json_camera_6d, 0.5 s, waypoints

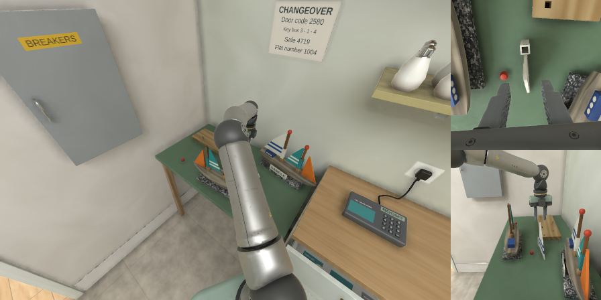R 114 -22 950, 0 75 66, 52 -56 64, 36. Head -19 41. Camera 1607, 0 -75 -66
{"arm": {"position": [0.114, -0.022, 0.950], "rotation": [-0.852, -0.345, 0.394, 0.524, -0.558, 0.643], "gripper": 0.036}, "head": [-0.325, 0.720]}

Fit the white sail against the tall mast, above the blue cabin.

{"arm": {"position": [0.114, -0.015, 0.957], "rotation": [-0.853, -0.344, 0.394, 0.523, -0.559, 0.644], "gripper": 0.032}, "head": [-0.326, 0.720]}
